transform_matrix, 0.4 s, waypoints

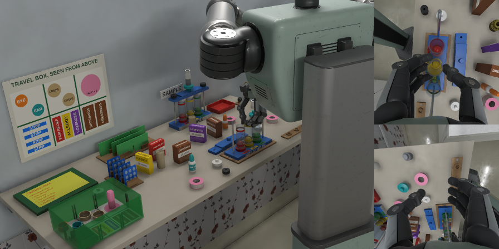R 540 -280 1039, 0 1 -100, -94 -33 -1, 47, tips 0 -33 145, 23 31 146, 0 31 147, -23 31 146. L 428 -40 1020, -18 38 -91, 94 35 -4, 27, tips 0 20 144, 23 -17 145, 0 -24 146, -23 -14 145. Base. Camera -948 741 1759, 84 -33 -42, -39 -92 -6
right matrix: 0.332 -0.943 0.004 0.540 -0.943 -0.332 0.007 -0.280 -0.006 -0.006 -1.000 1.039; gripper: 0.047; thumb: 0.000 -0.033 0.145; index: 0.023 0.031 0.146; middle: 0.000 0.031 0.147; ring: -0.023 0.031 0.146
left matrix: -0.298 0.938 -0.178 0.428 0.857 0.345 0.381 -0.040 0.419 -0.039 -0.907 1.020; gripper: 0.027; thumb: 0.000 0.020 0.144; index: 0.023 -0.017 0.145; middle: 0.000 -0.024 0.146; ring: -0.023 -0.014 0.145
base: 0.000 0.000 0.000

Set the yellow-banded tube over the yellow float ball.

left matrix: -0.298 0.938 -0.178 0.428 0.858 0.345 0.381 -0.040 0.419 -0.039 -0.907 1.017; gripper: 0.012; thumb: 0.000 0.013 0.142; index: 0.023 -0.016 0.145; middle: 0.000 -0.013 0.143
